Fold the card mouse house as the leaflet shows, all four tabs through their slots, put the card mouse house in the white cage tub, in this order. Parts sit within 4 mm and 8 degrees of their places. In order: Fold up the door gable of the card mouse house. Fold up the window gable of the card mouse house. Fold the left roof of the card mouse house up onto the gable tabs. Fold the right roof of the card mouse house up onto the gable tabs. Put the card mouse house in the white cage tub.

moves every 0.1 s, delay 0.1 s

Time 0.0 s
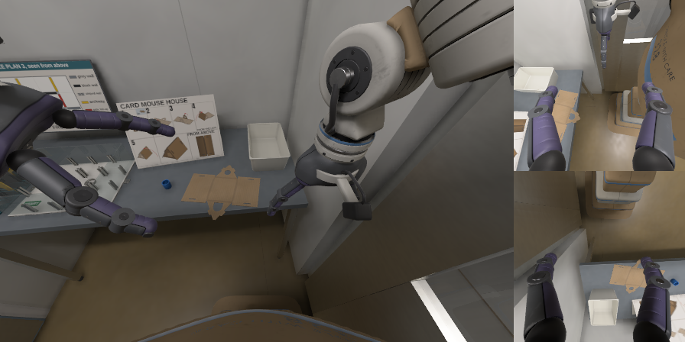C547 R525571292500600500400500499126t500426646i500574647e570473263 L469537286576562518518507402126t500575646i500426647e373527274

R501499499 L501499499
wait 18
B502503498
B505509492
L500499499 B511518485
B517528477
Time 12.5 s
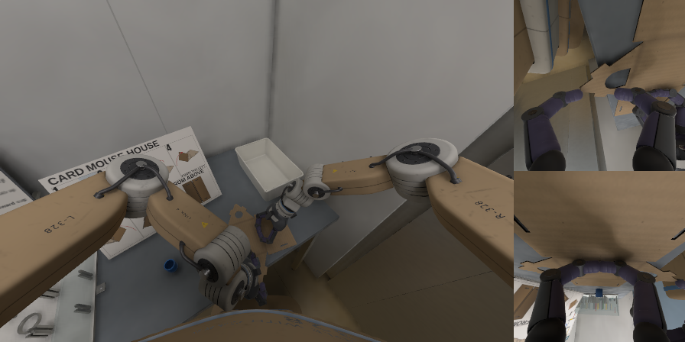C547 R500651314447583481534501406000t500495628i500505628e574556303 L501647282530592527467484593043t500529630i500469632e444562298

L498486504503500501500
L498485505504500501500i500508498e513481501
L497483507506500502500i500508497
L496481510507500502500
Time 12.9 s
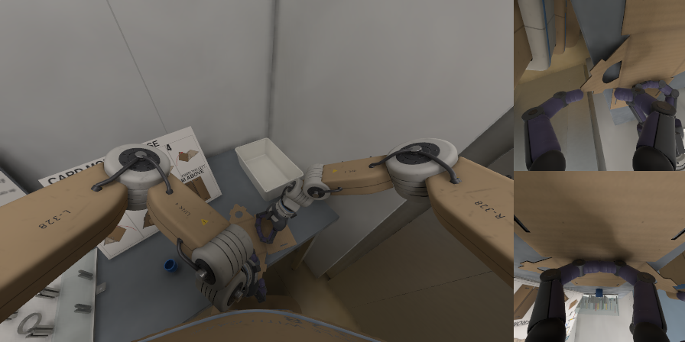C547 R500651314447583481534501406000t500495628i500505628e574556303 L501642284529591530467480592042t500529630i500470631e447557299

L494479514506500503500e503488502
L492479519505500502500e493487504
L490482524
L488486528502500501500
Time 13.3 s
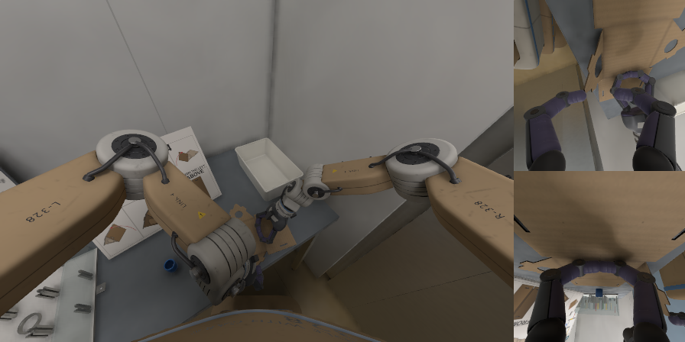C547 R500651314447582481534501406000t500495628i500505628e573556302 L498632291527589537468472591037t500529630i500476628e447548301

L487491531i500502501
L487497532i500500502
R501505498 L488504532499500499500i500499502
L488511531498500499500i500498501
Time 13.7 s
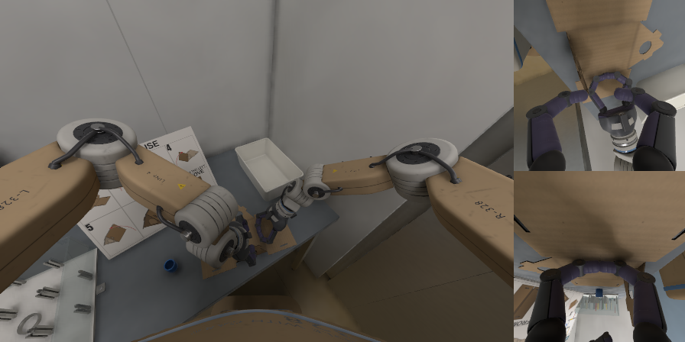C547 R500651314447583482534501406000t500495628i500505628e574556302 L493631305526589537468472591036t500529630i500476630e432547303

L489517527i500498501
L491521521i500497501
L494523514
L496523509i500497501
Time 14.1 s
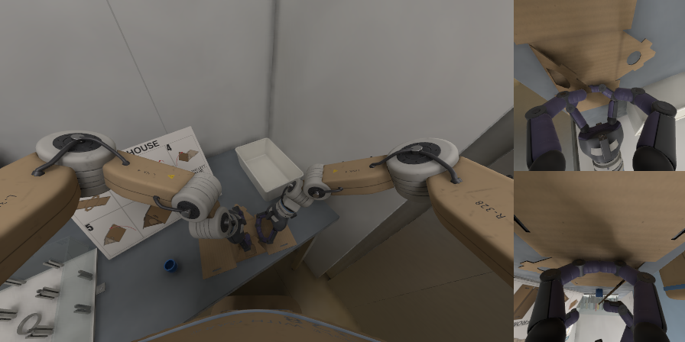C547 R501651314447583482534501406000t500495628i500505628e574556302 L490640314526590535468474591038t500529630i500474631e423553302

L497520506i500498500
L498515504i500498500
L499510501i500498500
L500505500
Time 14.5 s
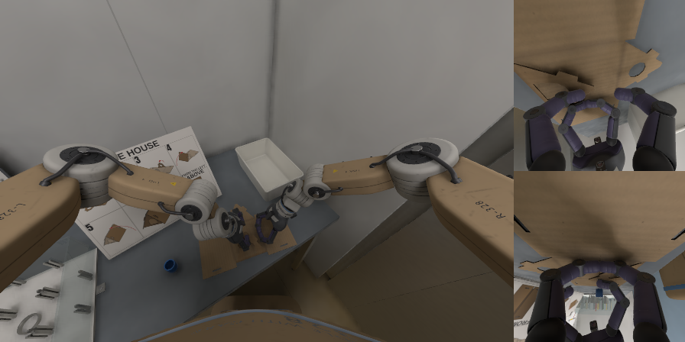C547 R501651314447583482534501406000t500495628i500505628e574556302 L489647316526590535468474591040t500529630i500472631e422557300

L500502499
hold
hold
hold
Li500498502
hold
hold
hold
Li500497503
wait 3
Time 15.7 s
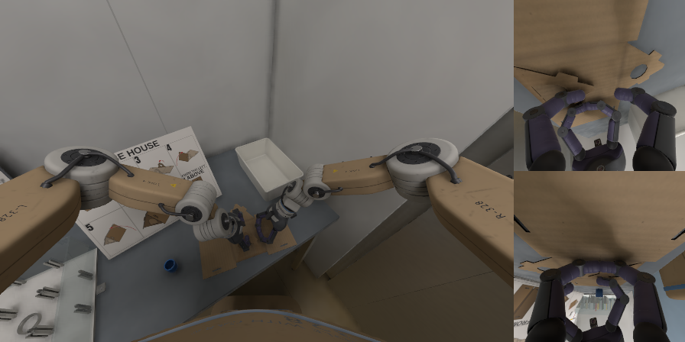C547 R501651314447583482534501406000t500495628i500505628e574556302 L489647316527590535468474591040t500529630i500472630e422558300

hold
L500496498e502494502
L501490497500500500500
L503484493
L504480489498500499500
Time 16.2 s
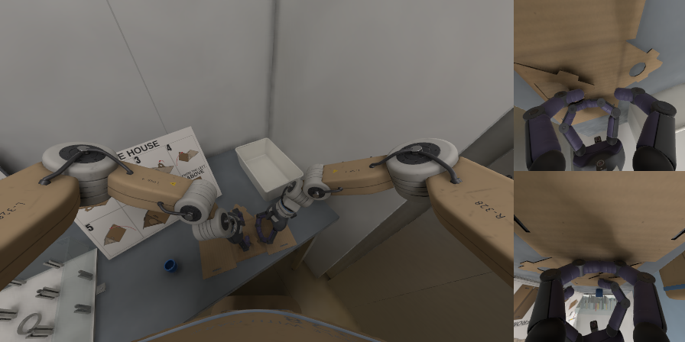C547 R501651314447583481534501406000t500495628i500505628e574556302 L489645316527590535468474591042t500529630i500470632e422556301

L505480484497500499500
L507481481496500499500
L508485476494500498500i500501499
L509490474493500498500i500502498
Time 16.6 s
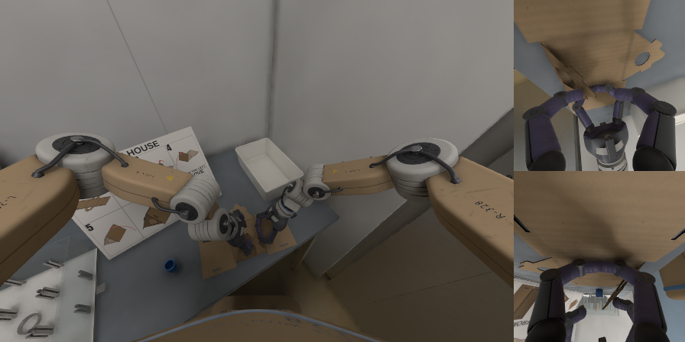C547 R500651314447583482534501406000t500495628i500505628e574556302 L492637307529591530467480592042t500529630i500470632e424552302

L509497473491500497500
L510503474489500496500
L508505476489500496500
L507504478491500497500
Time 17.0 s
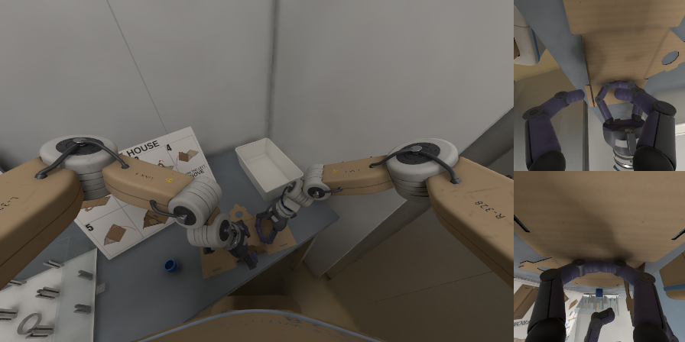C547 R500651314447583482534501406000t500495628i500505628e574556302 L496637298533593519466493594040t500529630i500472631e425553302

L506500483
L505498486498500499500
L503497491
L501498495
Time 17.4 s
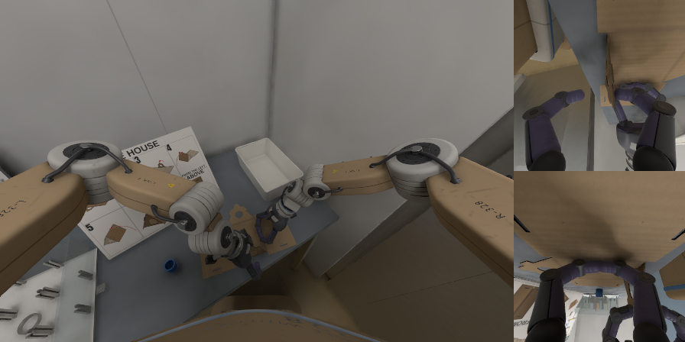C547 R500651314447583482534501406000t500495628i500505628e574556302 L498638291535593513466500594040t500529630i500472631e426556301

hold
L500499499
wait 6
L500499498
hold
hold
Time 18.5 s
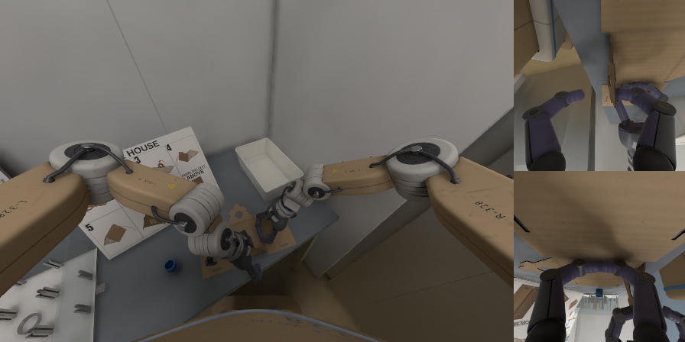C547 R501651314447583482534501406000t500495628i500505628e574556302 L498638290535593513466500594040t500529630i500472631e426556301

hold
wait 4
L498492505
L496484511
L494473515
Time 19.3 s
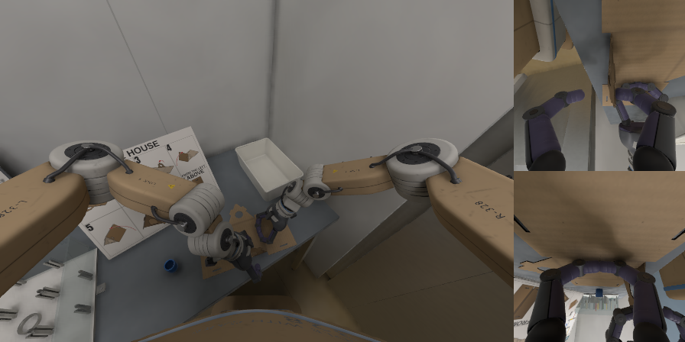C547 R500651314447583482534501406000t500495628i500505628e574556302 L498636292535593513466499594040t500529630i500472631e425553302

L493467519499500500500e489470503
L489477530498500500500
L485494541497501500500
L483505547497501499500
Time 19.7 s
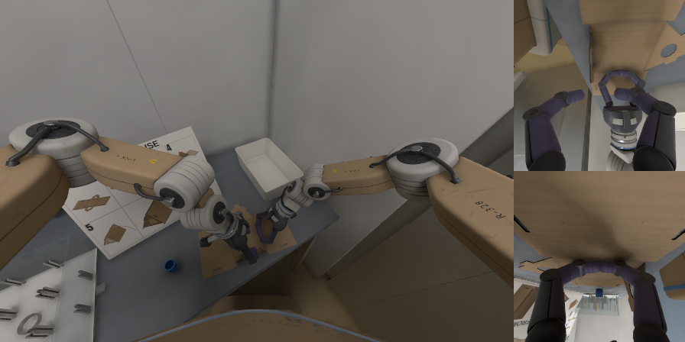C547 R500651314447583482534501406000t500495628i500505628e574556302 L494626302535593511466501594040t500529630i500472631e418545302

L482508548498500499500
L482510548498500499500
L483512546498500499500
L485518543498500499500
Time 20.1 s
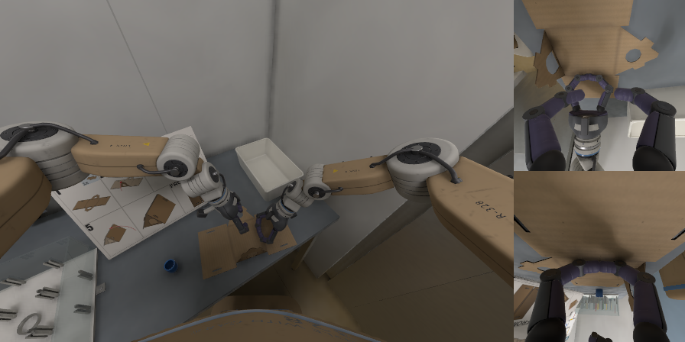C547 R501651314447583482534501406000t500495628i500505628e574556302 L487630322537593507467506594040t500529630i500472631e413547301

L486524539
L489527531
L491527524501499500500
L494522515
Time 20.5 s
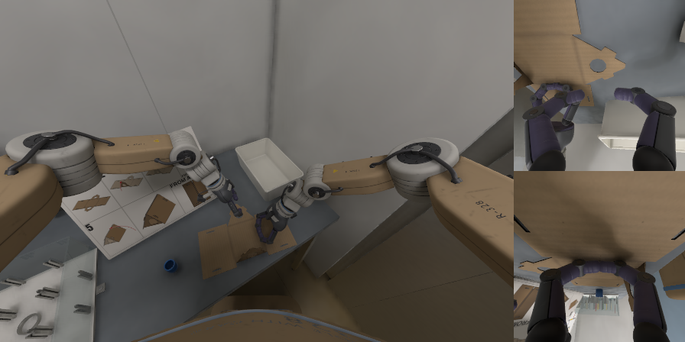C547 R501651314447583482534501406000t500495628i500505628e574556302 L482640337537593505468508594040t500529630i500472631e419553301

L496516509
L499508504
hold
L500499499
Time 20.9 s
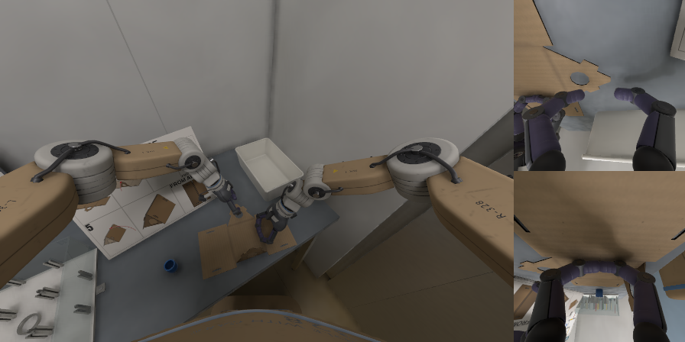C547 R501651314447583482534501406000t500495628i500505628e574556302 L480646341537593505467508594040t500529630i500472631e422555301

hold
hold
R500505498 L500506499
L500512498
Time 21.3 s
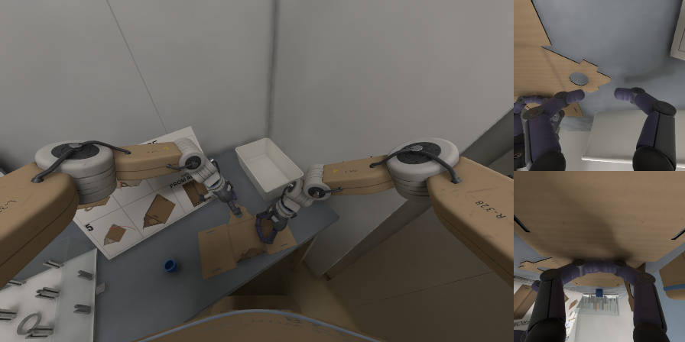C547 R501651314447583482534501406000t500495628i500505628e574556302 L480646342537593506467507594040t500529630i500472631e421555301

L500513498
L500509498
L501504496
L502501493
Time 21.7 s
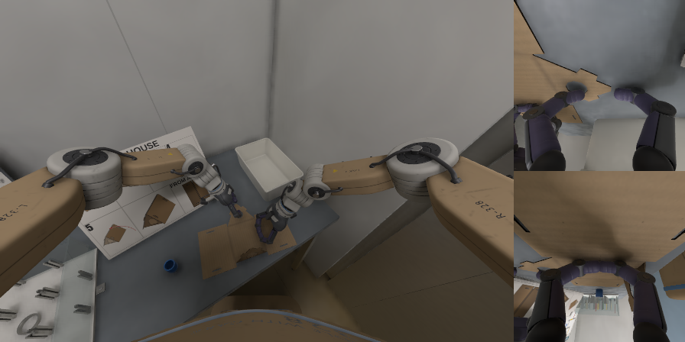C547 R500651314447583482534501406000t500495628i500505628e574556302 L480651341537593506467507594040t500529629i500472631e423558300

L502501492
L501500492
L501500494
L500500495
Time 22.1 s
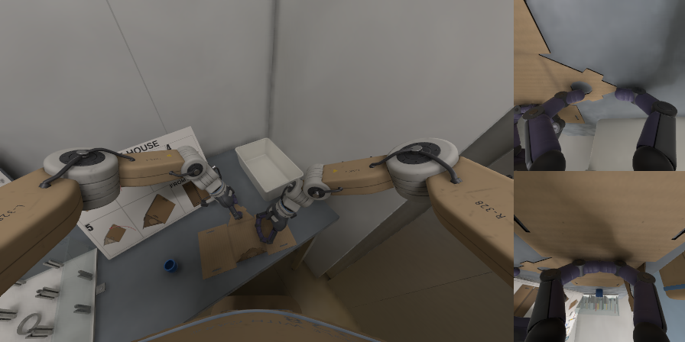C547 R500651314447583481534501406000t500495628i500505628e574556302 L481651340537593507467507594042t500530630i500472631e422559300

L500498496t500498500
L500497496t500497500
L500494496498500499500t500496500
L501492497496500498500
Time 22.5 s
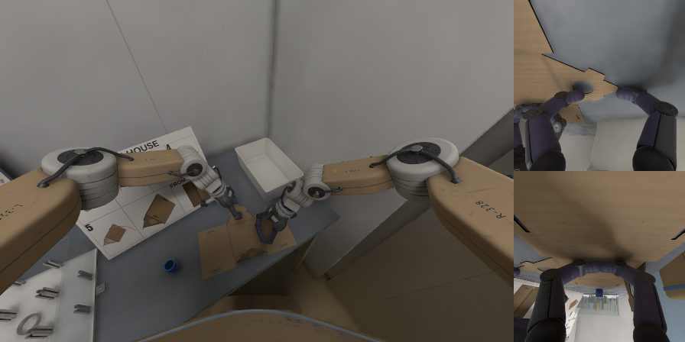C547 R500651313447583481534501406000t500495628i500505628e574556302 L481651339537593506467507594043t500532631i500472631e421558300

L501490497495500498500t500494499
L501489497495500498500t500494498
L502488495494500498500t500494498
L502486494493500498500t500494497
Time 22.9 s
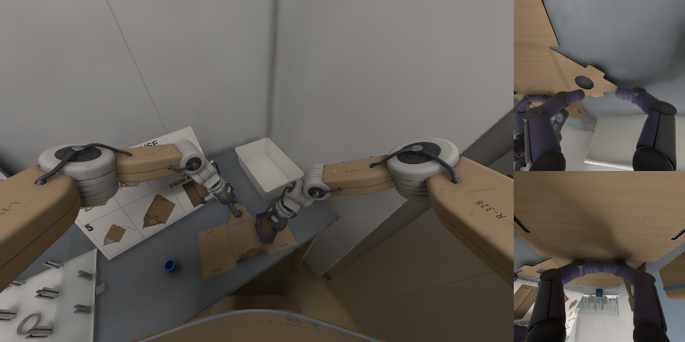C547 R501651313447583481534501406000t500495628i500505628e574556302 L481647339540592501467514593042t500531632i500472631e422557300

L503484493492501497500t500493497
L503484492492501497500
L504483489492500497500t500493497
L505481486493500498500t500494498
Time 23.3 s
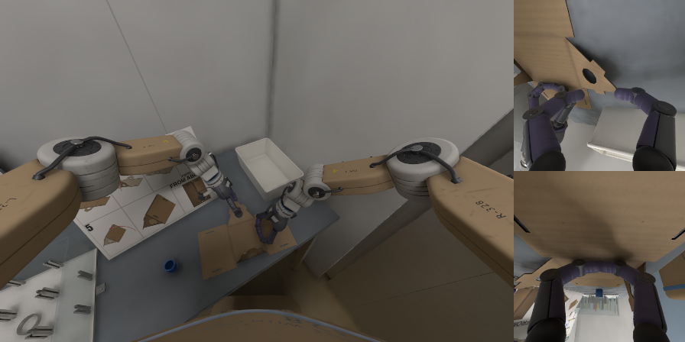C547 R501651313447583481534501406000t500495628i500505628e574556302 L482641337543590491468524592040t500528630i500472631e423554301

L505480482494500498500
L506480478496501499500e490489501
L507482472498506500500t500498501
L508486468500511500500t500500501
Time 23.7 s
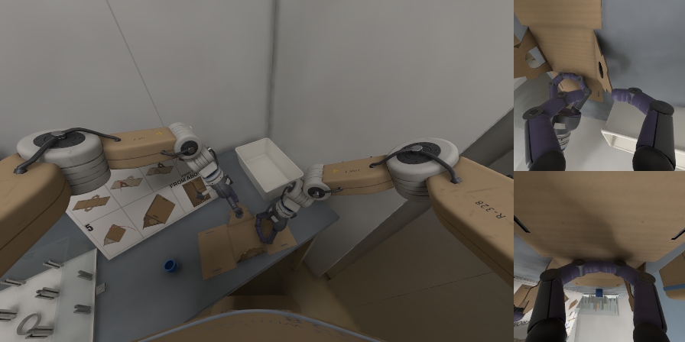C547 R500651313447583481534501406000t500495628i500505628e574556302 L484633331544589486469530590036t500524628i500472631e420550301

L509491466501514500500t500501502
L509497468502514500500t500502501
L507502473502513500500t500502501
L504505478501512500500t500503501
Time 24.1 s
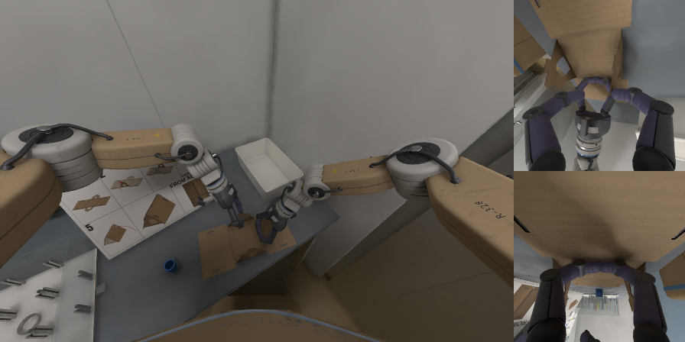C547 R500651314447583481534501406000t500495628i500505628e574556302 L488631316540589479489527596038t500526630i500472631e418548302

L502507482501511500500
L502507482501511500500
L501509485501511500500t500501500
L501510488500510500500t500501500
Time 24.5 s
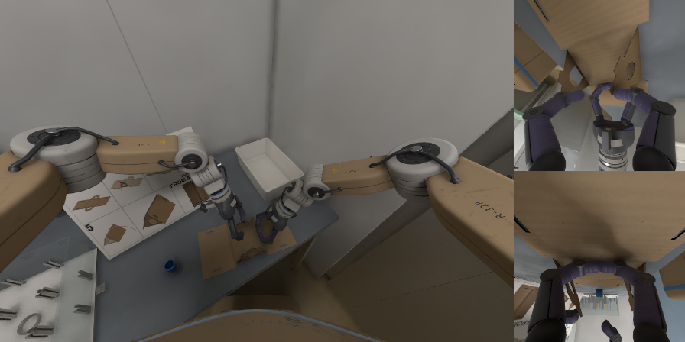C547 R500651314447583481534501406000t500495628i500505628e574556302 L488634310537590475502526597040t500528631i500472631e419549302

L501511489500510500500
L501512490500511500500
L500515490500513500500
L499519492500514500500
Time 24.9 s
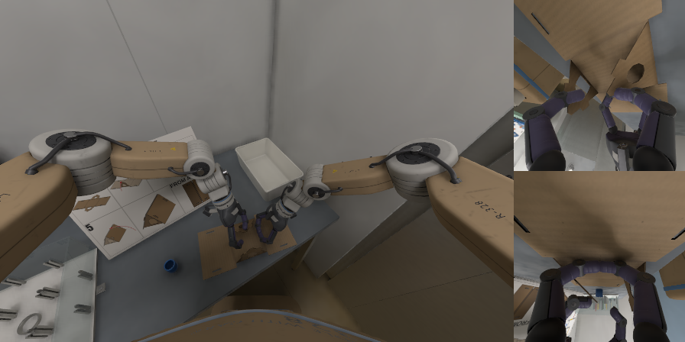C547 R500651314447583481534501406000t500495628i500505628e574556302 L489639306533589470517526595040t500529630i500472631e423550302

L499519493500513500500
L499515496501509500500
L500510497501505500500
L500507497
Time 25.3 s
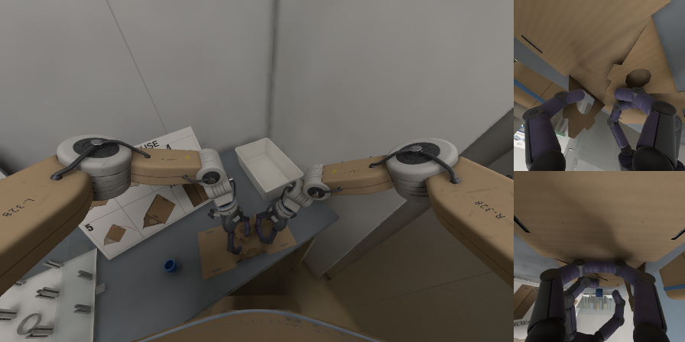C547 R500651314447583481534501406000t500495628i500505628e574556302 L488647304527590465532526591040t500529630i500472631e430554302

hold
Lt500501501
hold
hold
hold
Lt500501502
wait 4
Lt500501503
hold
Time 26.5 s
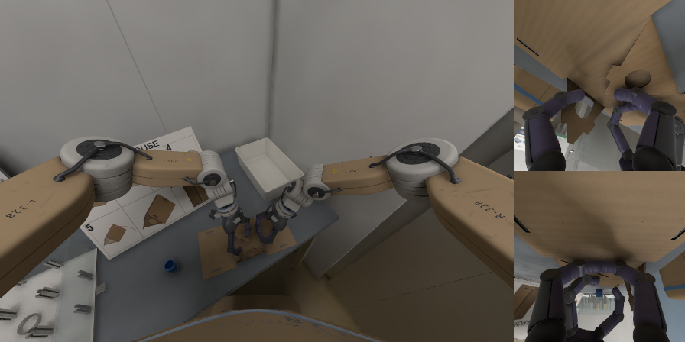C547 R500651314447583481534501406000t500495628i500505628e574556302 L489647304528590466532525591039t500528630i500472631e430554301

Lt500502503
L499500497
L499496498
L499491500499499501500
L499485504500493500500
L499480508501486499500
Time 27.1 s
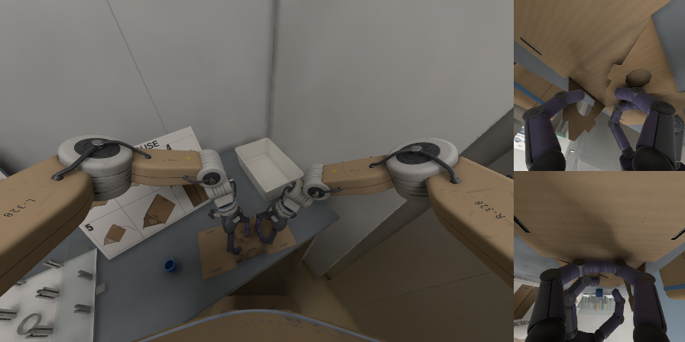C547 R500651314447583481534501406000t500495628i500505628e574556302 L488646304527590466532525591041t500530632i500472631e430553302

L498479513503482499500
L497481518504481499500t500500499
L496485522506481499500t500499499
L496490524507481500500t500499498
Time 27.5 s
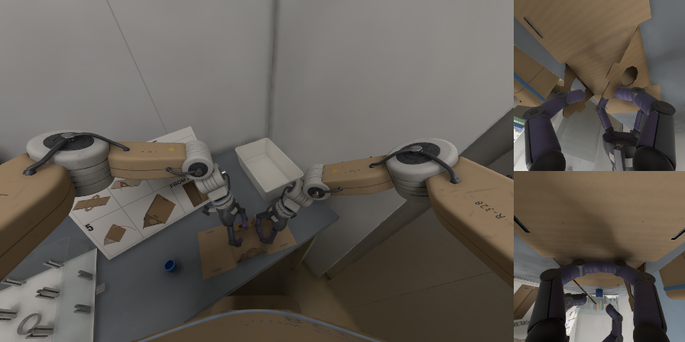C547 R500651314447583481534501406000t500495628i500505628e574556302 L488638311536591478508521598041t500530632i500472631e419550301

L497497525510482501500
L497503525511485501500e494500499
L497504524511487501500
L497503522510490501500
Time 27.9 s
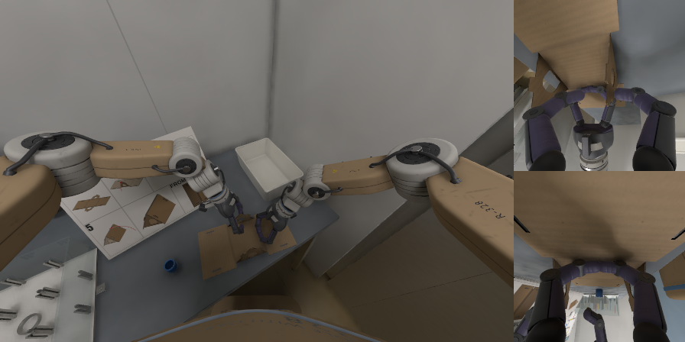C547 R500651314447583481534501406000t500495628i500505628e574556302 L486637322537593500484507598040t500529630i500472631e415550301

L497500516506494501500
L497498512
L498497507
L499498503
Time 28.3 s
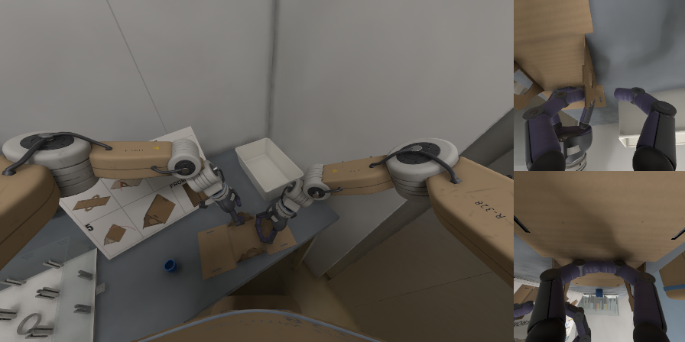C547 R500651314447583481534501406000t500495628i500505628e574556302 L485638329536593509476500597040t500529630i500472631e415550301

hold
hold
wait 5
L499499500
L499499501
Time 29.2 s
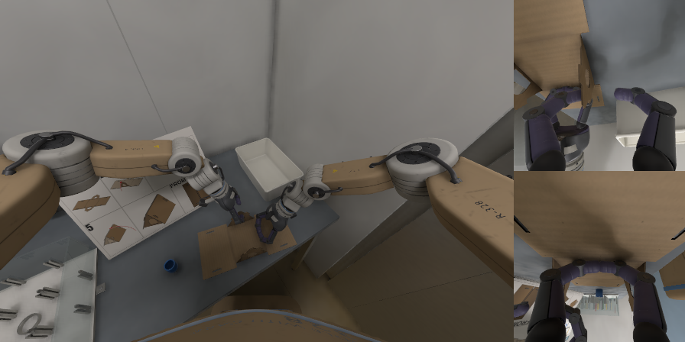C547 R500651314447583481534501406000t500495628i500505628e574556302 L485638330536593509476500597040t500529630i500472631e415550301

hold
hold
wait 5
L500492492
L498483486
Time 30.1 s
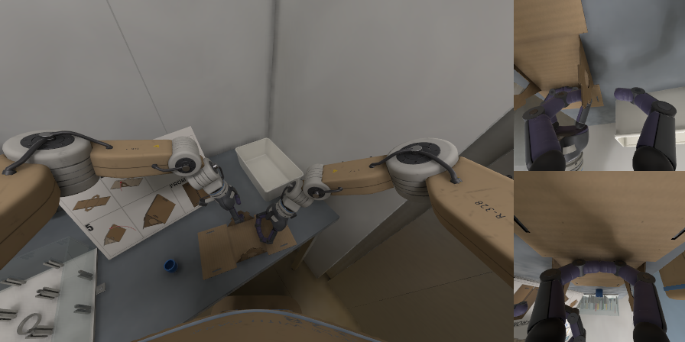C547 R500651314447583481534501406000t500495628i500505628e574556302 L485637330536593509476500597040t500529630i500472631e415550301

L491472483500498500500
R500504498 L484468483500495500500
R500497498 L483478484500490499500
R501490498 L486494486499485499500
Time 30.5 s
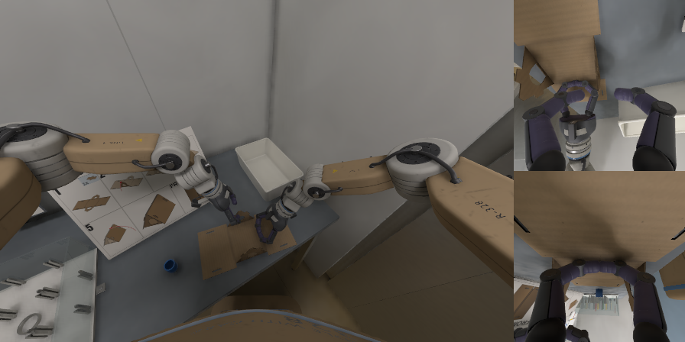C547 R500651314447583481534501406000t500495628i500505628e574556302 L482628324536593511473499596040t500529630i500472631e408545300

R500488499 L489504487499482499500
R501491499t500510494i500483489 L490507487499481499500
R500494498t500512492i500481487 L491507488499481499500
R499495498499500501500 L491508489499481499500
